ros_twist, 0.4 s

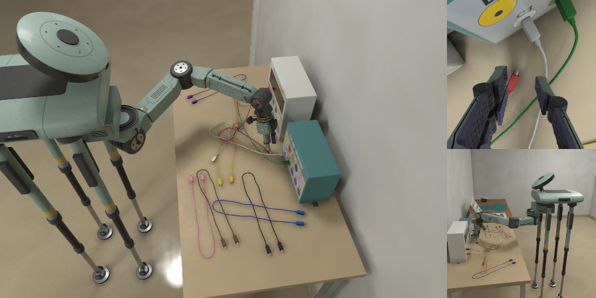R 815 16 72, 21 -13 -97, -52 -85 0, 34. Base. Camera 477 -896 1175, 9 63 -77, 99 -14 0

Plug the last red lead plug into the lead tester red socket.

twist: {linear: {x: -0.015, y: 0.057, z: -0.026}, angular: {x: 0.01, y: 0.01, z: -0.74}}
gripper: {position: 0.034}
cmd_vel: {linear: {x: 0.000, y: 0.000}, angular: {z: 0.000}}
